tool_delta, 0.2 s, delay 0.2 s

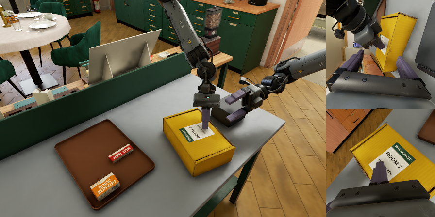R 162 532 555, -5 74 -67, -100 1 9, 0. L 262 493 605, -86 31 -40, 28 95 13, 94. Base. Camera 628, 0 63 78, 100 0 0

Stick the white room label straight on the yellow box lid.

R513506465499499500540 L500500500 B500500500
